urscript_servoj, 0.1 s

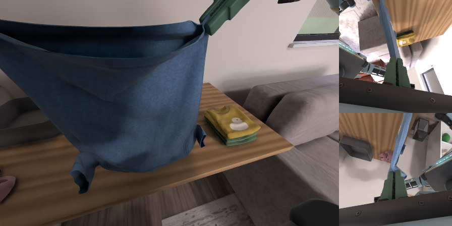R joints 149 47 -59 99 133 -88 134, 428 -138 1167, 5 71 -70, -87 -31 -38, 2. L joints 149 47 -59 99 132 -88 135, 431 138 1168, 7 -71 -70, 88 -29 38, 2. Torso joints 252. Base. Head -16 38. Camera 243 -23 1164, 76 -21 -62, -27 -96 0
servoj([2.6018, 0.8218, -1.0327, 1.7217, 2.3148, -1.5383, 2.3466]) # right
rq_move(249) # right
servoj([2.6077, 0.8223, -1.0380, 1.7221, 2.3021, -1.5306, 2.3596]) # left
rq_move(250) # left
set_torso([0.252])
set_base([0.000, 0.000, 0.0000])
set_head([-0.2748, 0.6685])

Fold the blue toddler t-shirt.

servoj([2.5804, 0.8258, -1.0467, 1.7239, 2.3035, -1.5316, 2.3576]) # right
rq_move(253) # right
servoj([2.5848, 0.8226, -1.0532, 1.7192, 2.2940, -1.5264, 2.3693]) # left
rq_move(253) # left
